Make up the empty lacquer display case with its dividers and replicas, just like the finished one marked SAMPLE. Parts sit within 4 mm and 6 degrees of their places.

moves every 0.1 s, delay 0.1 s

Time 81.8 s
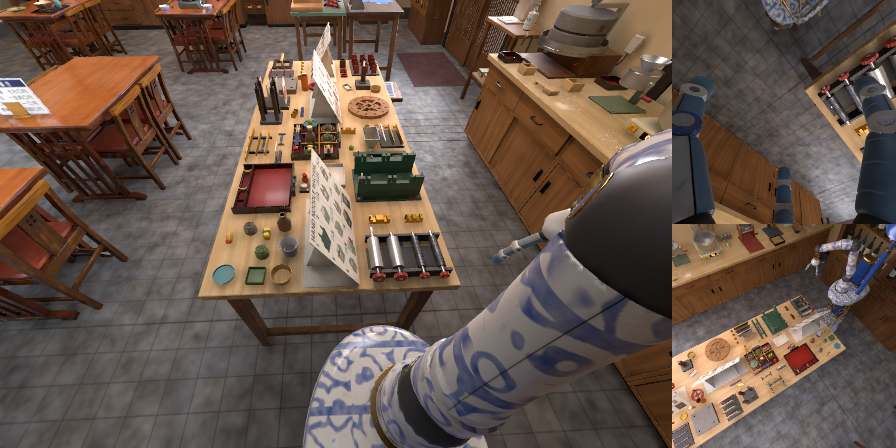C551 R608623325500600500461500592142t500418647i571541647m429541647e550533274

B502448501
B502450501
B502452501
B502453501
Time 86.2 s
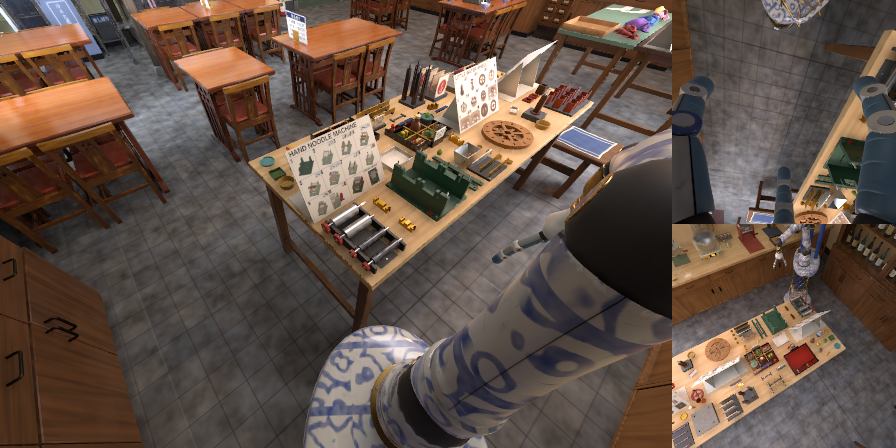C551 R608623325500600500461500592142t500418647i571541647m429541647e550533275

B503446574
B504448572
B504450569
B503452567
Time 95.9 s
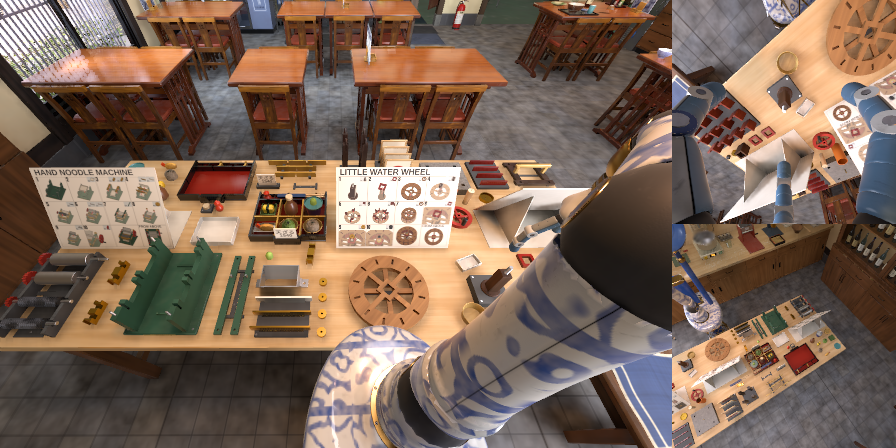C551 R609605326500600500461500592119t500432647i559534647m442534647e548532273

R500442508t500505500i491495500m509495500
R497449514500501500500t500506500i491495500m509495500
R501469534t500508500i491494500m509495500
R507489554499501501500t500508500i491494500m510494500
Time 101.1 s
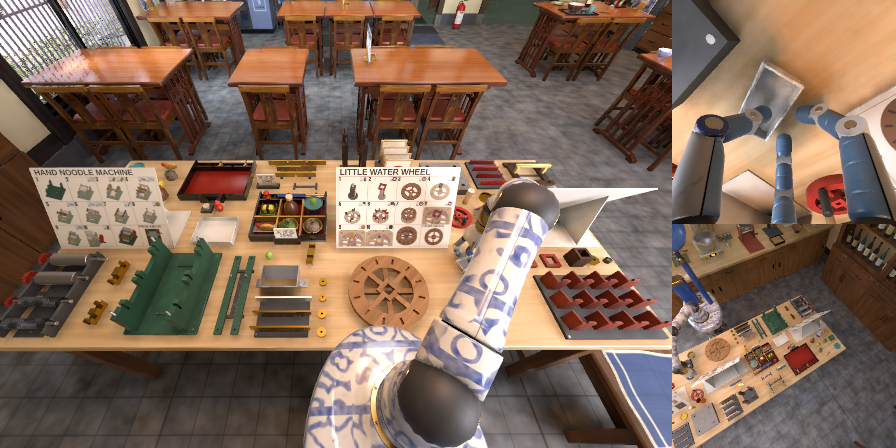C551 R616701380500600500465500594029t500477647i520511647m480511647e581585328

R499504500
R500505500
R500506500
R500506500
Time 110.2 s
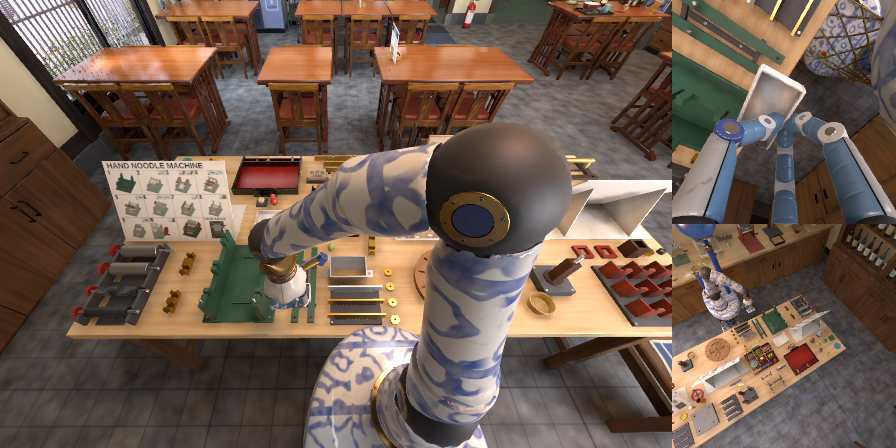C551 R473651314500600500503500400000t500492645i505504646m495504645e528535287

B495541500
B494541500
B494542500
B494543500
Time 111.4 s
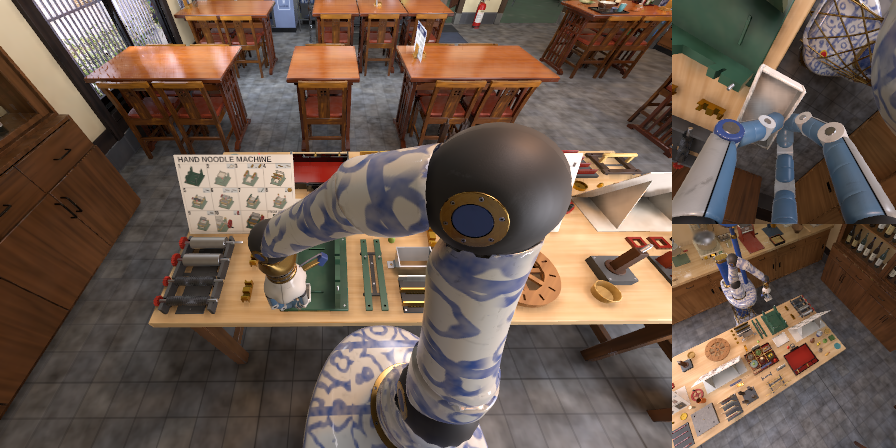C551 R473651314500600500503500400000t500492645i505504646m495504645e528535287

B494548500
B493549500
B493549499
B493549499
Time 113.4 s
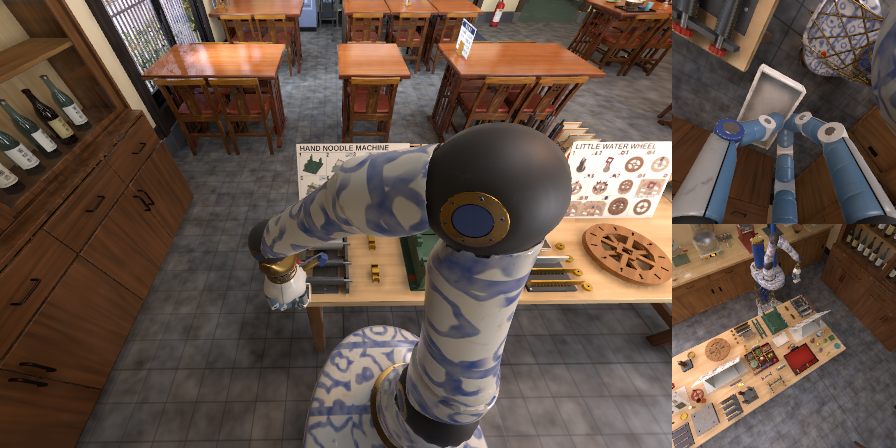C551 R473651314500600500503500400000t500492645i505504646m495504645e528535287

B494542500
B495541500
B495541500
B494540500
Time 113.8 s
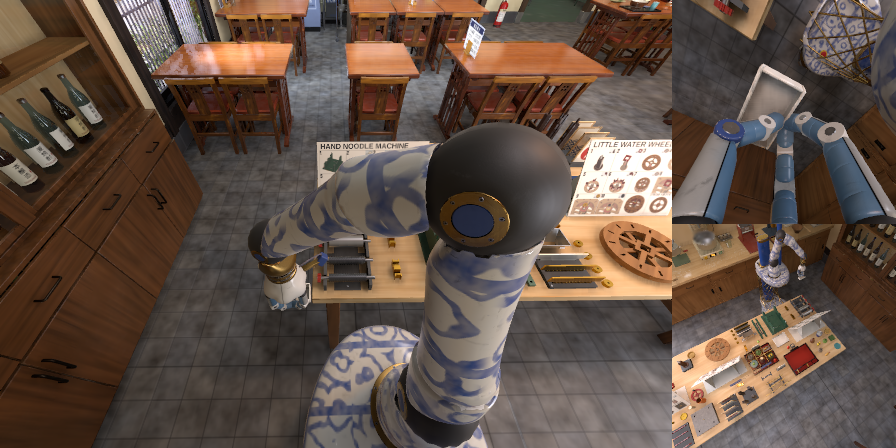C551 R473651314500600500503500400000t500492645i505504646m495504645e528535287

B494539500
B495537500
B496536499
B496535499
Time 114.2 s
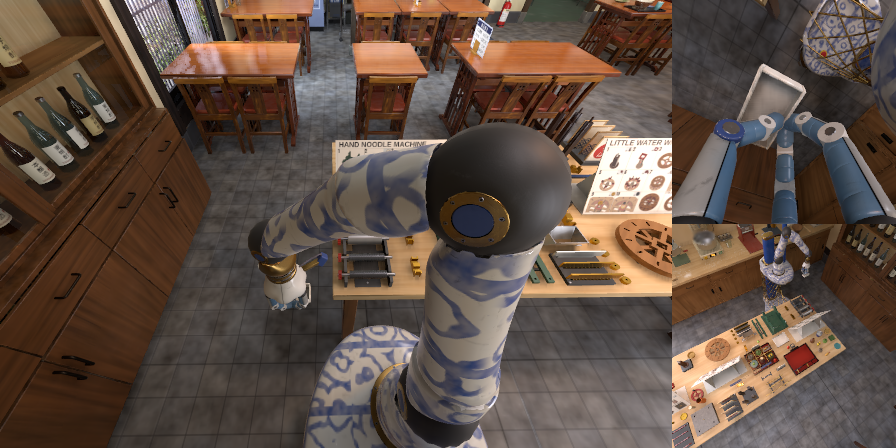C551 R473651314500600500503500400000t500492645i505504646m495504645e528535287

B495534500
B495532500
B496531500
B496530500
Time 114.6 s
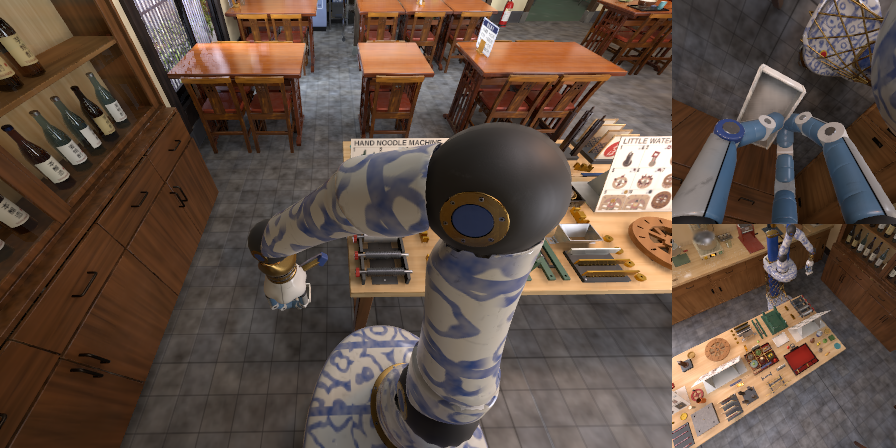C551 R473651314500600500503500400000t500492645i505504646m495504645e528535287

B496528500
B496527500
B497525500
B497524500
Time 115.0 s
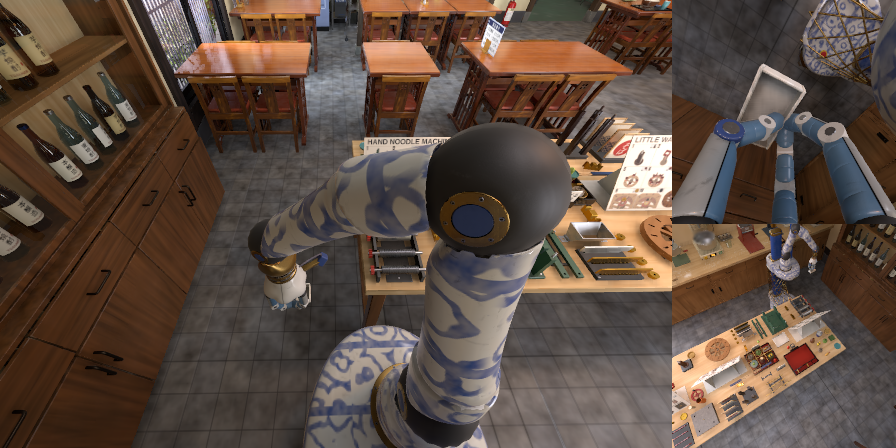C551 R473651314500600500503500400000t500492645i505504646m495504645e528535287

B497522500
B497521499
B497519500
B498517500
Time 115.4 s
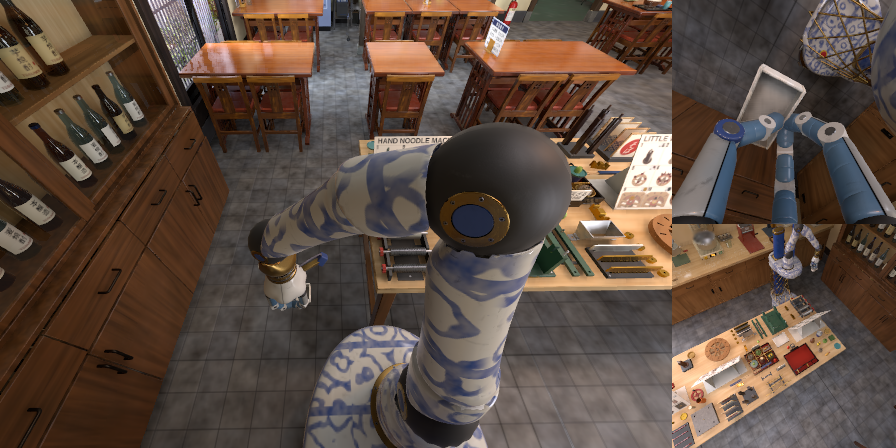C551 R473651314500600500503500400000t500492645i505504646m495504645e528535287

B498516500
B498514500
B498512500
B499511500
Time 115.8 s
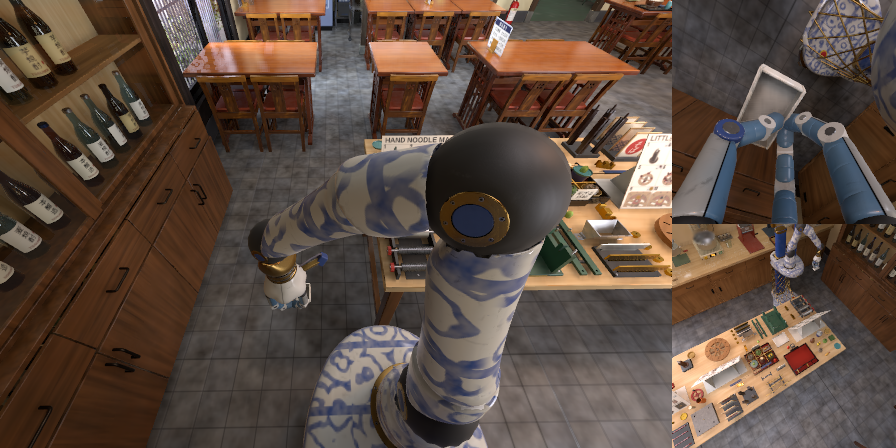C551 R473651314500600500503500400000t500492645i505504646m495504645e528535287

B499509500
B499507500
B499506500
hold
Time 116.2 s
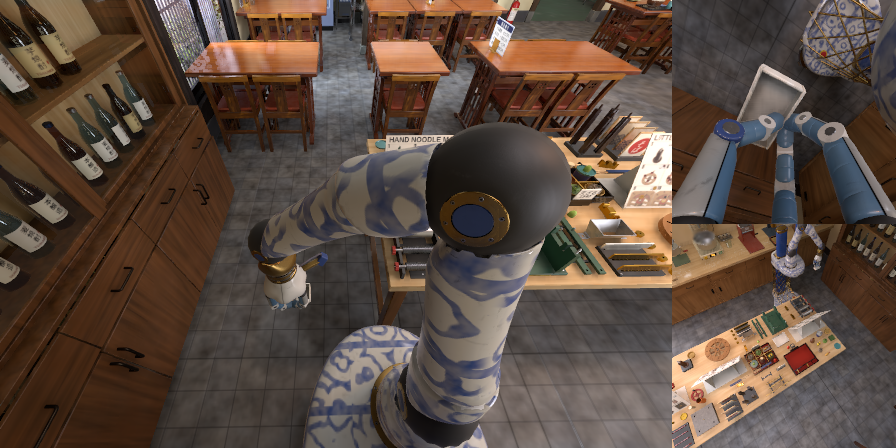C551 R473651314500600500503500400000t500492645i505504646m495504645e528535287

B500502500
B500502499
B500503495
B500506490
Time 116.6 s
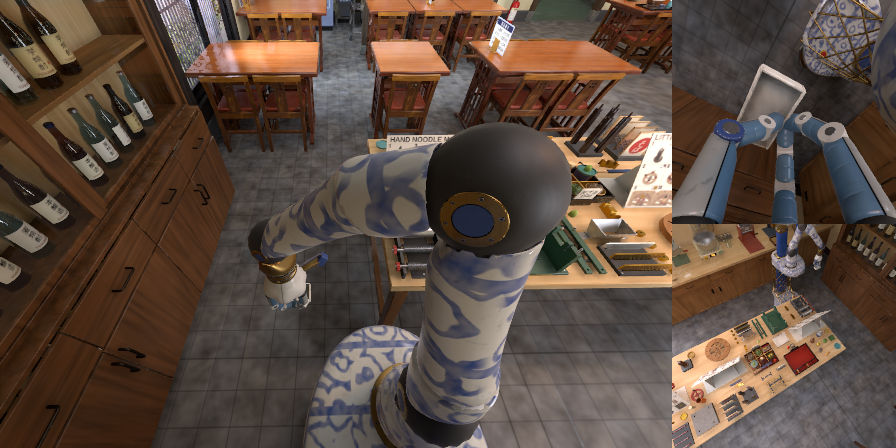C551 R473651314500600500503500400000t500492645i505504646m495504645e528535287

B500511485
B500514480
B500517475
B501521471
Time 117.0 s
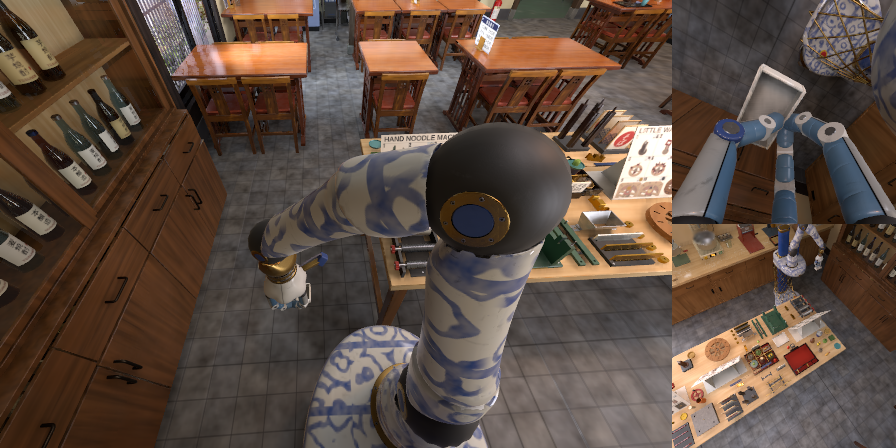C551 R473651314500600500503500400000t500492645i505504646m495504645e528535287

B501525466
B501528461
B501531457
B501534453
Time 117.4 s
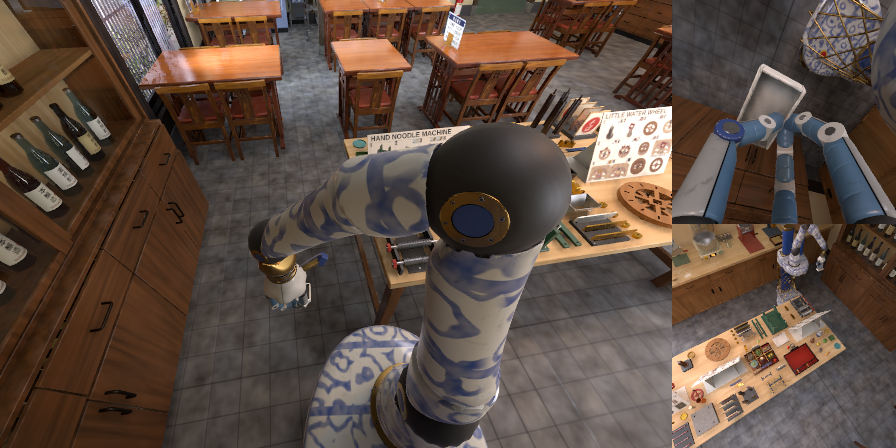C551 R473651314500600500503500400000t500492645i505504646m495504645e528535287

B502536449
B502538446
B502541443
B502544440
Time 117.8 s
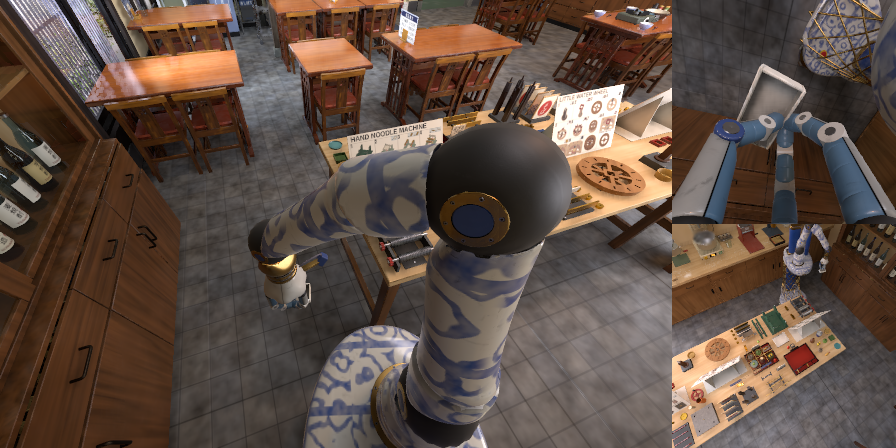C551 R473651314500600500503500400000t500492645i505504646m495504645e528535287

B503546436
B503546435
B503548433
B503549431
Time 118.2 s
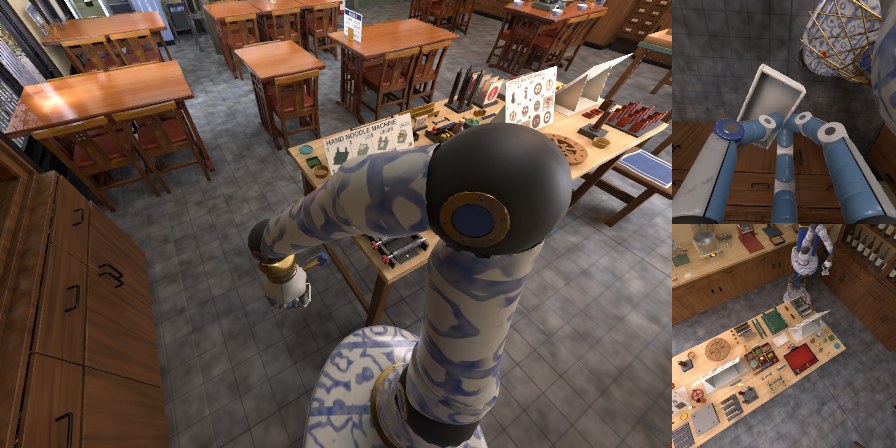C551 R472651314500600500503500400000t500492645i505504646m495504645e528535287

B503550430
B503551429
B503551429
B504551429
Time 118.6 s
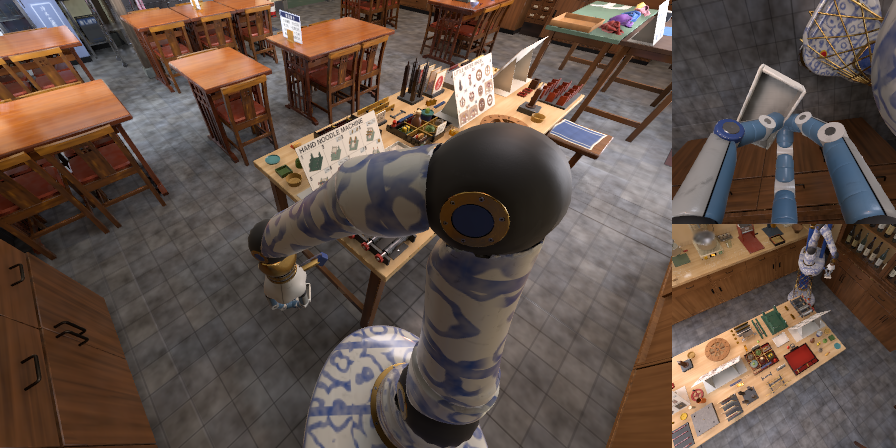C551 R473651314500600500503500400000t500492645i505504646m495504645e528535287

B504550429
B503550430
B503550430
B503549432
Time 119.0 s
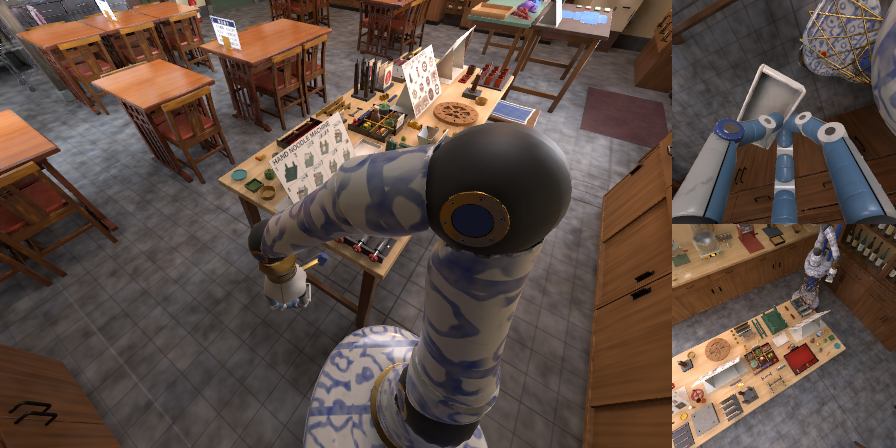C551 R473651314500600500503500400000t500492645i505504646m495504645e528535287

B503548434
B503546435
B502544437
B502542441
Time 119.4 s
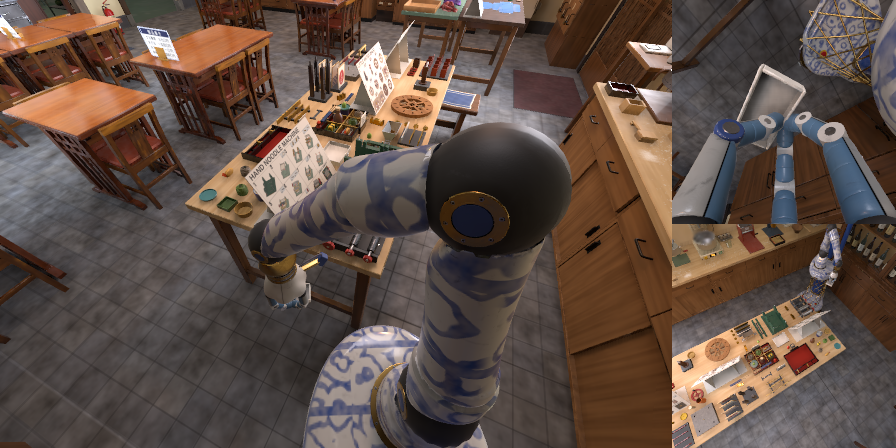C551 R473651314500600500503500400000t500492645i505504646m495504645e528535287

B502541444
B502538447
B502535451
B501533454
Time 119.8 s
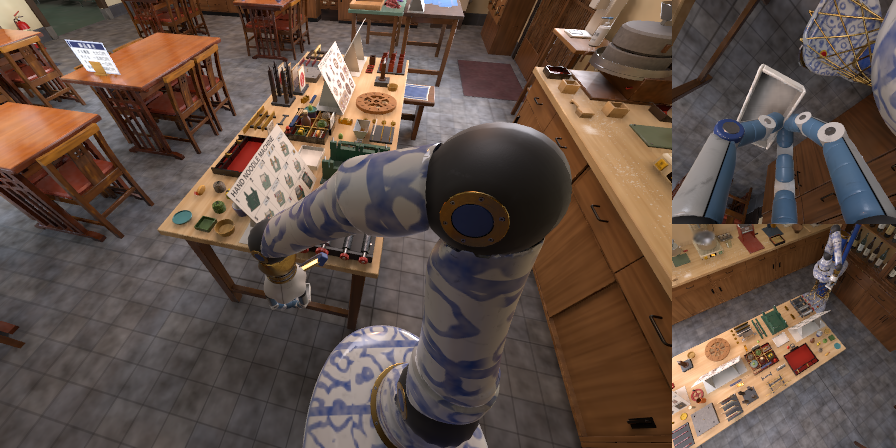C551 R473651314500600500503500400000t500492645i505504646m495504645e528535287

B501530458
B501527463
B501523468
B501520472
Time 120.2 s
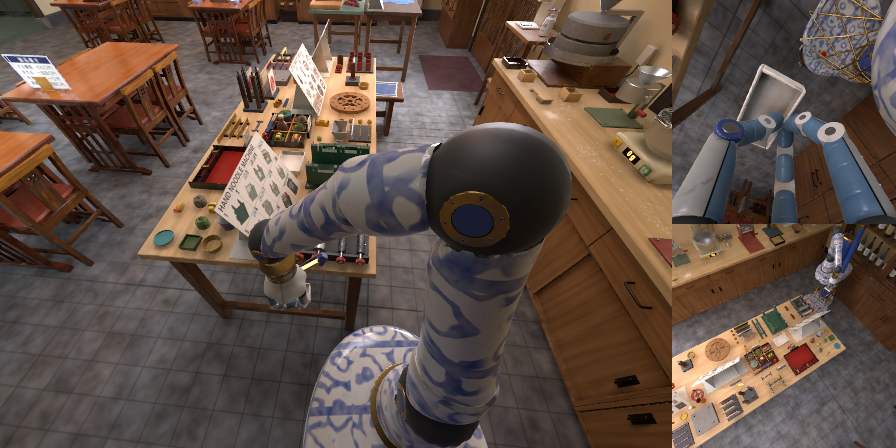C551 R473651314500600500503500400000t500492645i505504646m495504645e528535287

B500517477
B500513481
B500509487
B500506492
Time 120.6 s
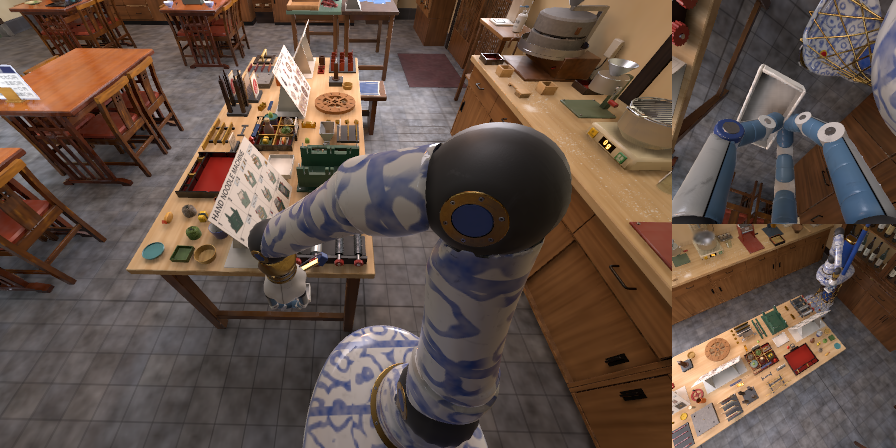C551 R473651314500600500503500400000t500492645i505504646m495504645e528535287

hold
hold
hold
hold
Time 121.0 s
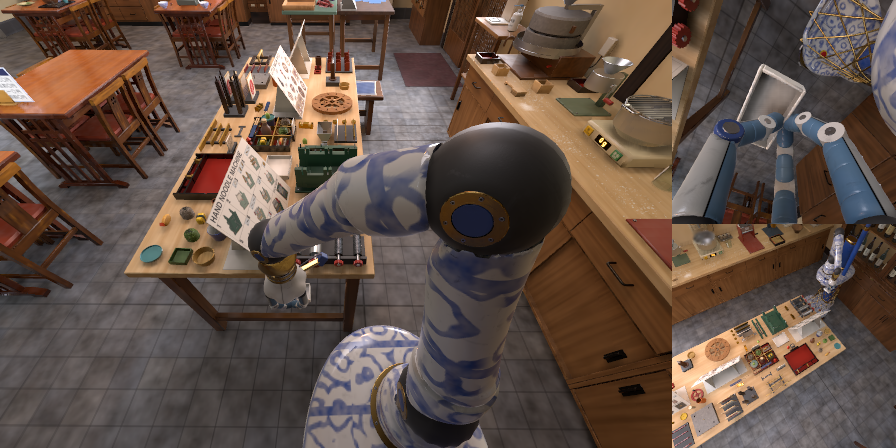C551 R473651314500600500503500400000t500492645i505504646m495504645e528535287

hold
B500501500
B500503500
B500505500
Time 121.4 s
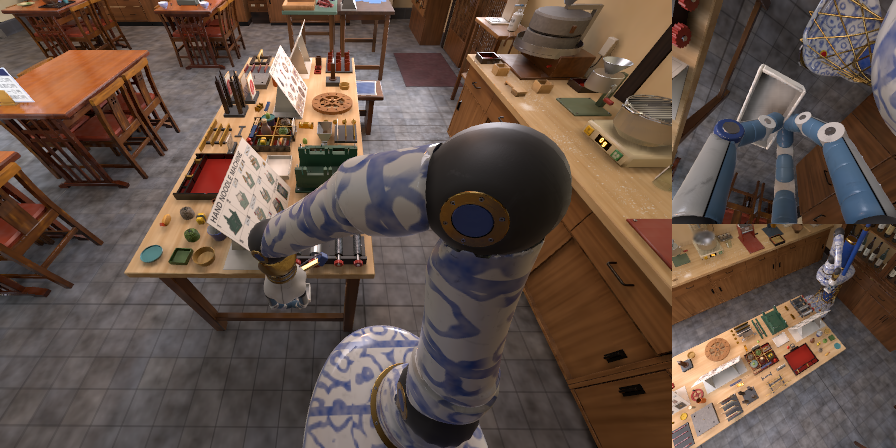C551 R473651314500600500503500400000t500492645i505504646m495504645e528535287

B501508500
B501511499
B501514499
B501517500
